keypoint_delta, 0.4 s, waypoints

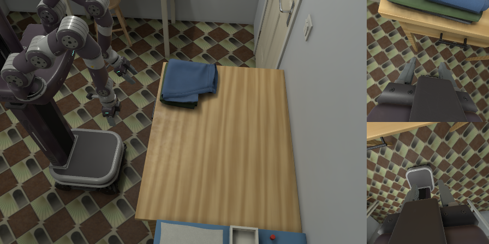R -329 1193 839, -1 100 0, -10 0 -100, 52. L -284 1296 1187, 54 84 -5, -9 0 -100, 60. Base. Camera 2140, -1 83 57, 100 1 0

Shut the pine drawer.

R500500500 L498494501498501499498502499 B500500500
